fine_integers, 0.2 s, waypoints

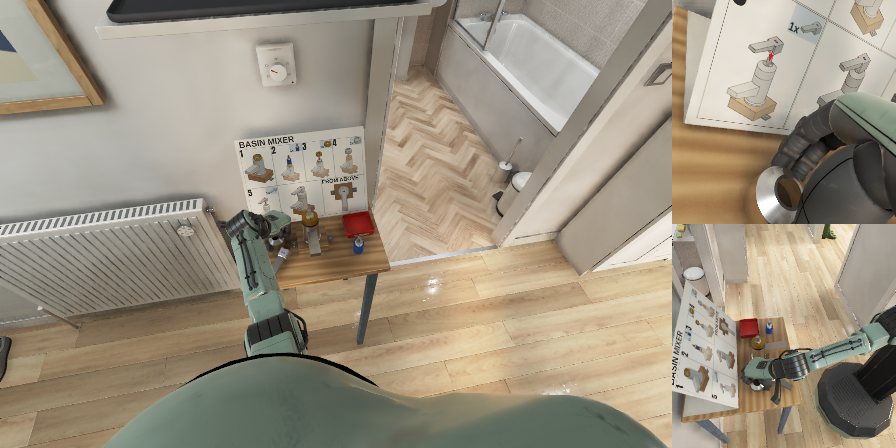R 725 -158 873, 0 0 -100, 58 -81 0, 54, tips 19 19 148, 31 93 150, 8 93 150, -13 50 68. Camera 95 -37 1758, 53 -30 -80, -49 -87 0
72462,-15756,87287,-29901,-9634,31,5435,1916,1950,14848,3145,9283,15015,844,9306,14996,-1348,5006,6779

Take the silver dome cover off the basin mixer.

72469,-15761,87875,-29903,-9636,23,6207,1916,1750,14848,3045,9583,15015,844,9506,14996,-1348,5006,7579
